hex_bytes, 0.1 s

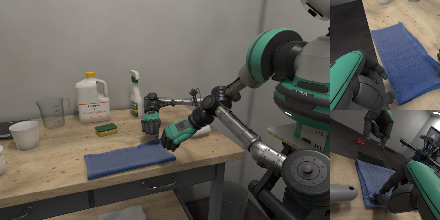R -40 437 856, 9 87 -48, -11 -47 -88, 0, tips 15 39 125, 17 51 126, 7 44 72, -10 40 65, -21 39 59. L 18 386 715, -17 89 43, 93 0 36, 14, tips 15 -26 124, 15 -67 125, 7 -43 74, -10 -40 66, -21 -40 60. Camera 469, 0 33 94, 100 1 0

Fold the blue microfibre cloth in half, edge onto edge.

82C809811800800800FED80881A7E480A7E77DF8008017EE8008007EF8078077EF800800800800800800D8E800800800800800800800800800800800800800800800
